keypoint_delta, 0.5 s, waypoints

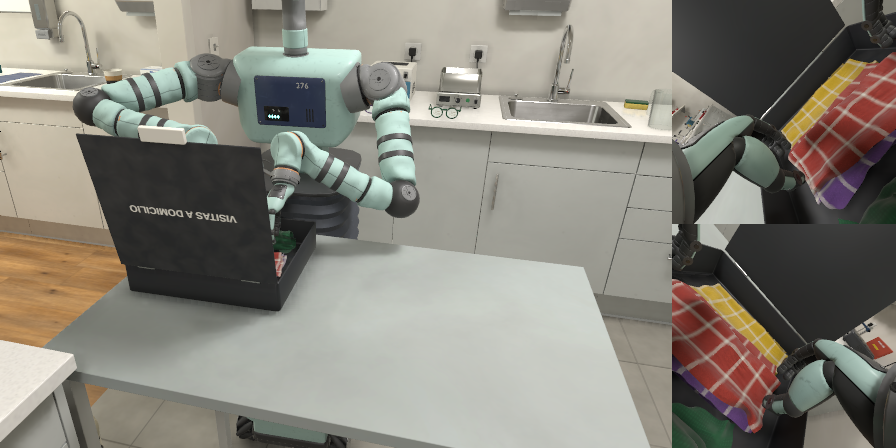R -327 515 1059, -1 100 -7, -21 -7 -98, 33, tips 13 17 105, 17 62 105, 4 62 105. L -136 515 1022, -2 100 -7, 21 7 98, 33, tips 13 -17 105, 18 -62 105, 4 -62 105. Base. Camera 598, 0 43 90, 100 -1 0

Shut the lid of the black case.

R480425477494503469494490471t500500500i500501500m500500500 L530441473501502493500495484t500501500i500500500m500500500
